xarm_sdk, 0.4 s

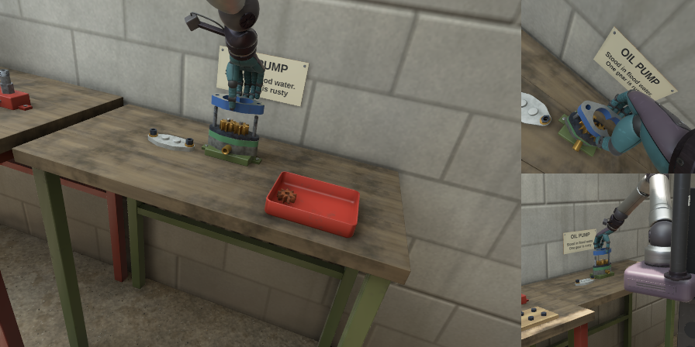R 576 -358 149, 0 0 -100, 100 -8 0, 51, tips 15 15 124, 20 82 125, 3 81 125, -13 79 122, -28 87 110. Base. Camera -213 -498 389, 88 6 -47, 14 -98 14
arm.set_servo_cartesian([576.0, -358.5, 148.5, -179.8, -0.1, 85.6])
arm.set_gripper_position(454)
arm.move_thumb(15.2, 14.9, 124.4)
arm.move_index(19.8, 81.5, 125.1)
arm.move_middle(3.5, 80.8, 125.1)
arm.move_ring(-13.0, 78.7, 121.5)
arm.move_little(-27.8, 86.6, 110.0)
base.move(0.0, 0.0, 0.0)

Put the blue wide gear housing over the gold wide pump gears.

arm.set_servo_cartesian([575.5, -357.8, 143.6, -179.7, -0.1, 85.1])
arm.set_gripper_position(321)
arm.move_thumb(16.2, 63.9, 105.4)
arm.move_index(20.8, 51.5, 118.1)
arm.move_middle(4.3, 64.6, 121.1)
arm.move_ring(-12.5, 71.3, 120.1)
arm.move_little(-27.8, 87.3, 110.1)
base.move(0.0, -0.1, 0.0)
